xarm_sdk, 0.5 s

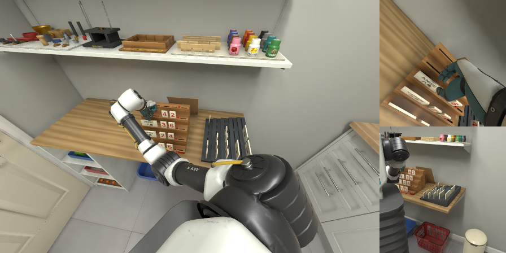R 602 -281 200, -3 -9 -100, 68 -73 4, 18, tips 15 30 124, 23 63 125, 6 64 125, -10 40 66, -22 39 59. Base. Head -45 46. Camera 51 -59 686, 49 -49 -72, -70 -71 0
arm.set_servo_cartesian([602.1, -281.0, 200.0, 177.6, 4.6, 42.7])
arm.set_gripper_position(160)
arm.move_thumb(14.5, 30.5, 124.1)
arm.move_index(23.4, 62.7, 125.0)
arm.move_middle(6.3, 64.4, 125.2)
arm.move_ring(-9.8, 39.9, 65.7)
arm.move_little(-21.6, 39.5, 59.3)
base.move(0.0, 0.0, 0.0)
head.move(-44.8, 45.7)

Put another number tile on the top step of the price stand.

arm.set_servo_cartesian([547.9, -318.6, 218.8, 177.7, 4.8, 42.7])
arm.set_gripper_position(159)
arm.move_thumb(14.7, 30.2, 124.1)
arm.move_index(23.4, 62.8, 125.0)
arm.move_middle(6.3, 64.0, 125.1)
arm.move_ring(-9.8, 40.2, 65.8)
arm.move_little(-21.4, 39.5, 59.3)
base.move(0.1, 0.0, 0.0)
head.move(-44.6, 45.7)
